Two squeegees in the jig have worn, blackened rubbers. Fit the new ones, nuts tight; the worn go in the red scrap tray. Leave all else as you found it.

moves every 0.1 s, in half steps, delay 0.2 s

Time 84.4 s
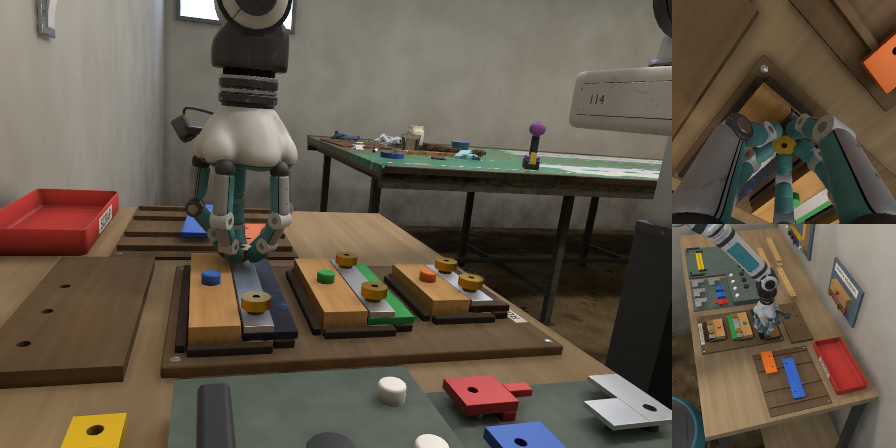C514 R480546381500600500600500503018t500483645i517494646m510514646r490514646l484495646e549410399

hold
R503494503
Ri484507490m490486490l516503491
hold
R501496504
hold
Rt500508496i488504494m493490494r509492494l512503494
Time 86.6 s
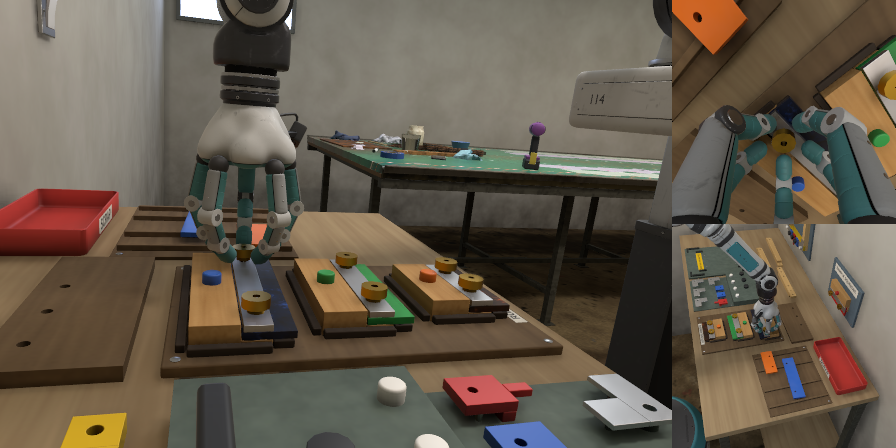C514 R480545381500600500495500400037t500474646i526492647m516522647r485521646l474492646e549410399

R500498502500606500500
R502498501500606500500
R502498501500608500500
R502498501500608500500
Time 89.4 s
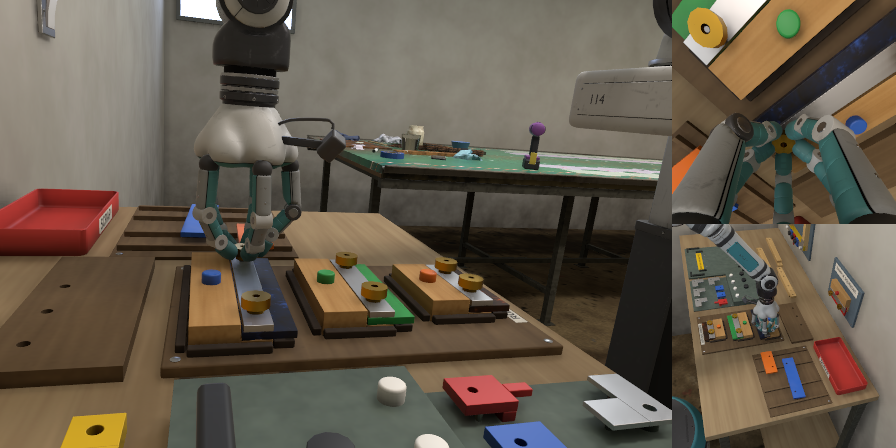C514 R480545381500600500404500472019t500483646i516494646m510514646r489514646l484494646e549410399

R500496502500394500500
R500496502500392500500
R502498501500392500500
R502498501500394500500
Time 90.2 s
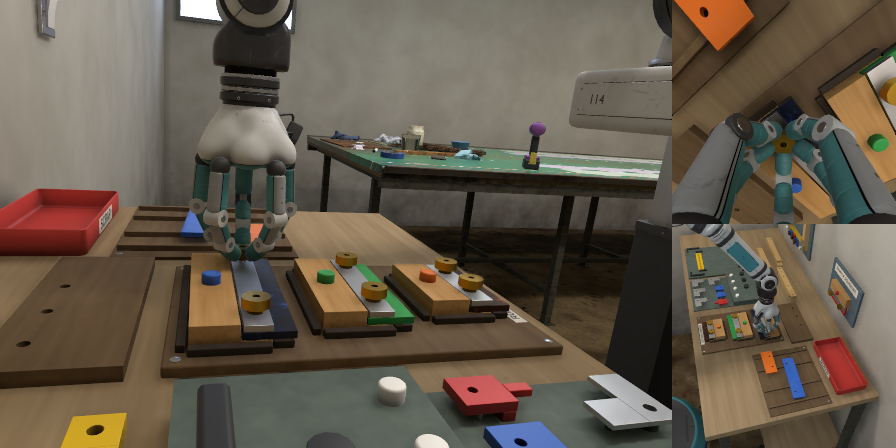C514 R480546381500600500530500405019t500483646i516494646m510514646r489514646l484494646e549410399

R500498502500394500500
R502498501500394500500
R503498503500398500500
R503498503498432500500
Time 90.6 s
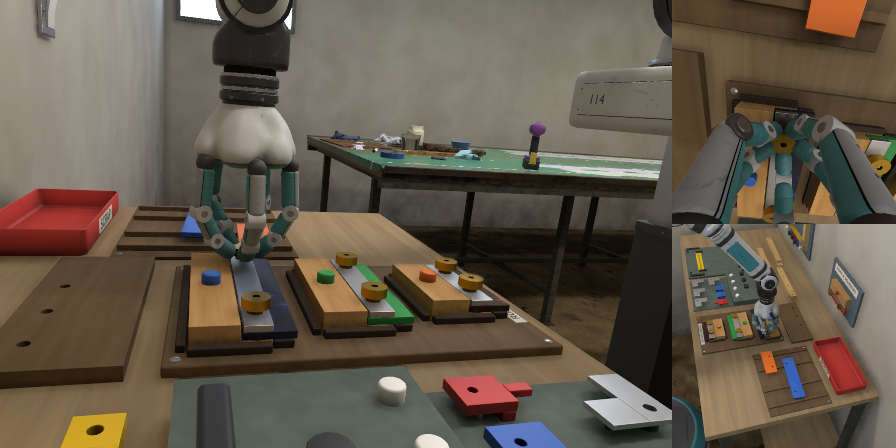C514 R480545381500600500593500464019t500483646i516494646m510513646r489514646l484494646e549410399

hold
R502498501500496500500t500509495i488505493m493489493r509488492l513503493
Rt500507496i491505495m495492495r507490494l510502494
hold
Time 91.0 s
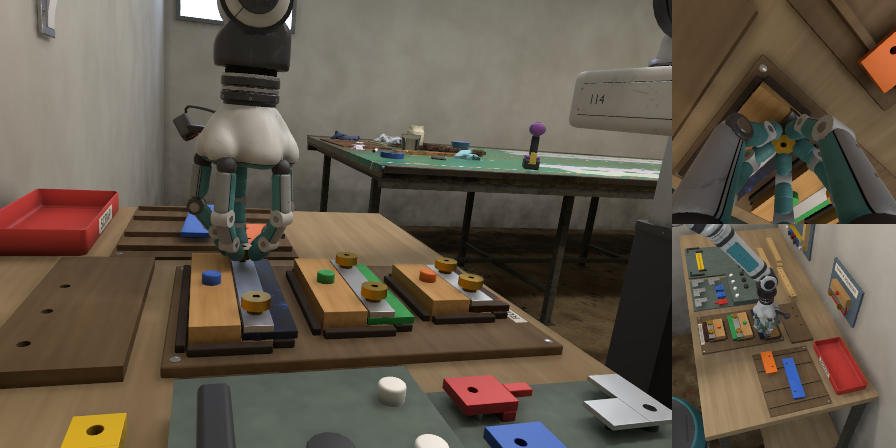C514 R480545382500600500600500504019t500483646i516494646m510513646r489514646l484494646e549410399

R500496502
R500490502m495491495l510503495
R500480502
R503476503
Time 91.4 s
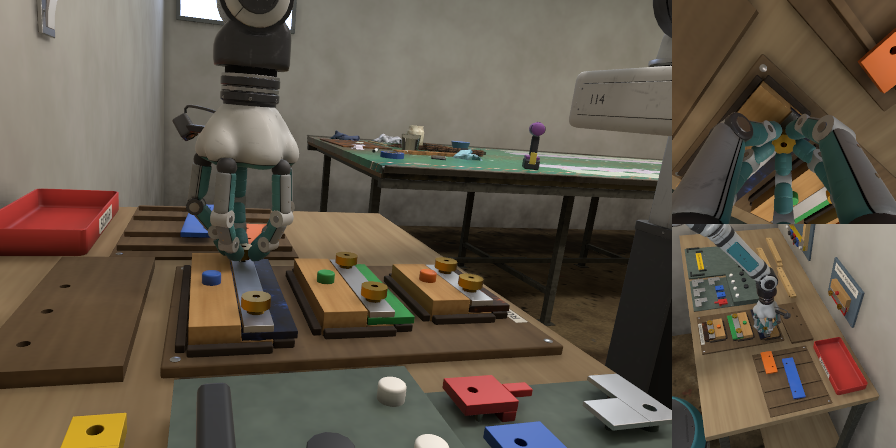C514 R480545381500600500600500504019t500483646i516494646m510514646r489514646l484494645e549409399

R503476503
R502482501
hold
R500498502
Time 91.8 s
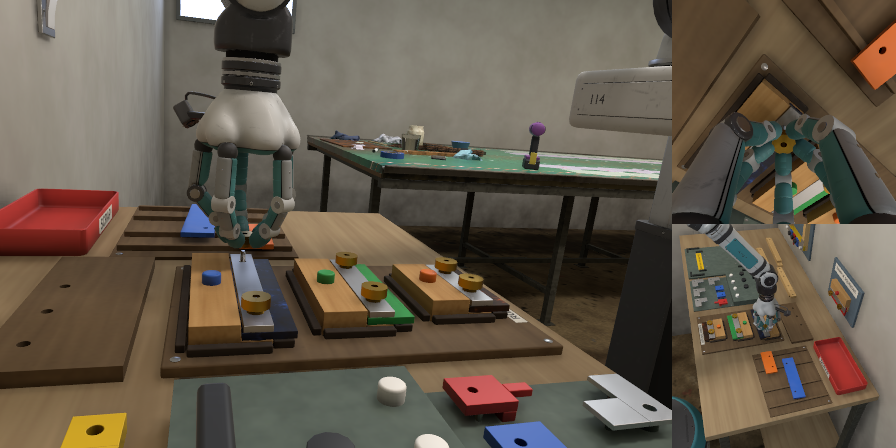C514 R480541382500600500600500504019t500483646i516494646m510514646r489514646l483494646e551407399

hold
hold
hold
R521498509500516500500
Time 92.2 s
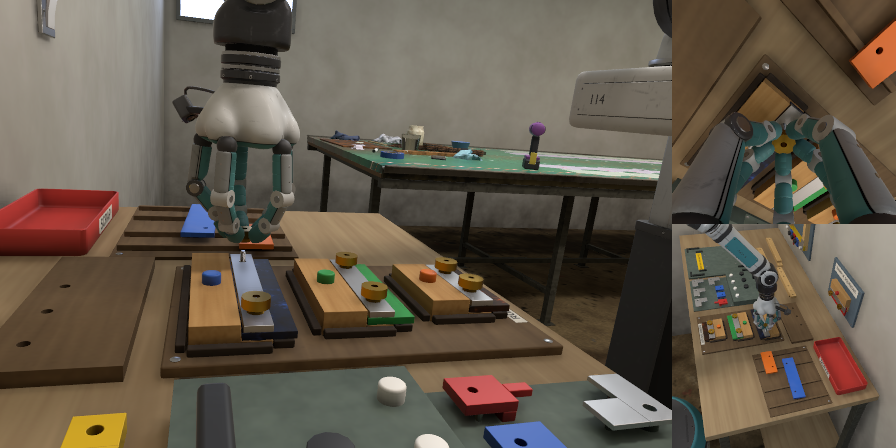C514 R480540382500600500600500504019t500483646i516494646m510514646r489514646l483494646e551407399

R542498519500536500500
R560496529500552500500
R571496532500562500500t499509496i489504494m494490494r509490493l511503494
R581498536500572500500t499510495i487505493m493489493r510488492l513504493
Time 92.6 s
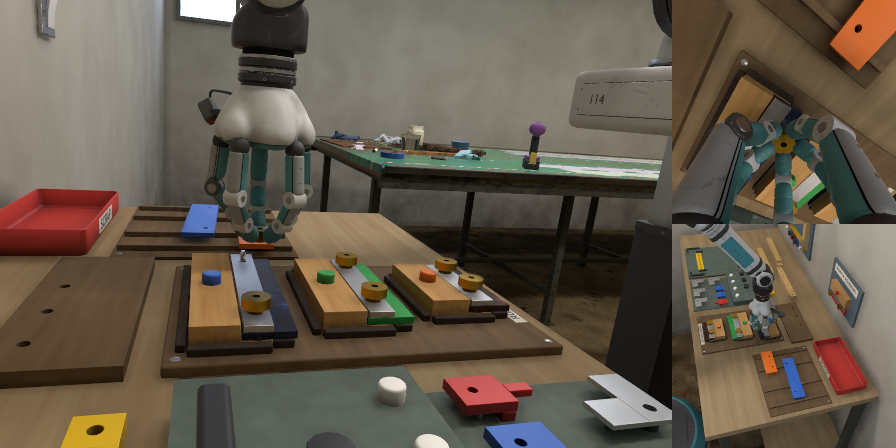C514 R487540385500600500598500480019t500483646i516494646m510514646r489514646l483494646e555402401

R587498539500578500500t499511494i485505491m492487492r511487490l514504492
R590496540500580500500t499512494i485506491r511486490l515504492
R588498541500578498500t499511494m491487491
R581500538500572498500r510486490
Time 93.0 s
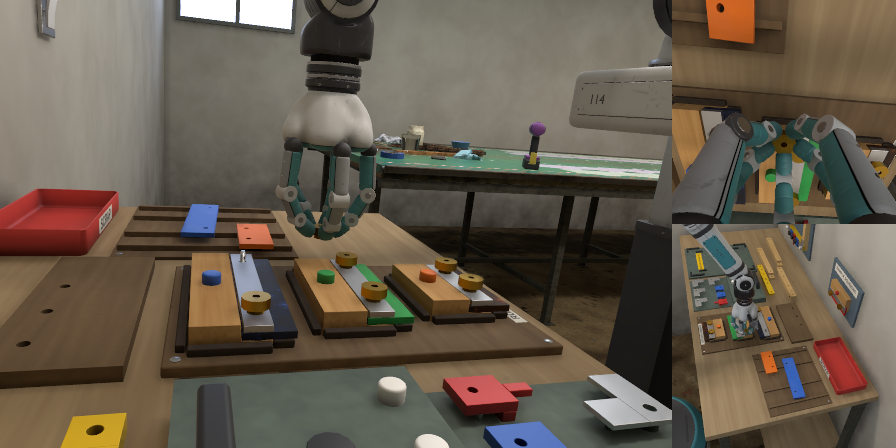C514 R505540392499600500572500431019t500483646i516494646m510513646r489514646l484494645e563394405

R571500532500564500500
R557504525500550500500
R542512519500536498500
R523524511500520498500t499510494i487506492m493490493r509488492l512503493
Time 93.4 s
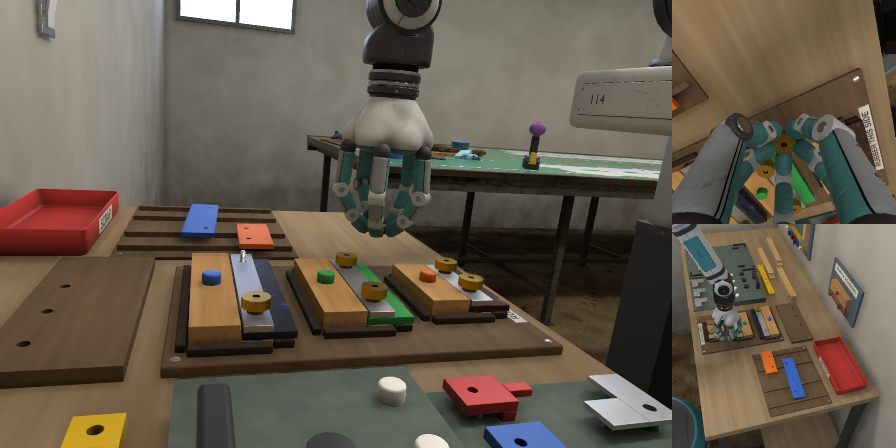C514 R521541399499600500532500405019t500483646i516494646m510513646r489514646l484494646e569388408

R510532506t499508496i490505494m494492495r507490494l510502495
R505532503t499508496
R502528501t499508496
R502524501t499508496
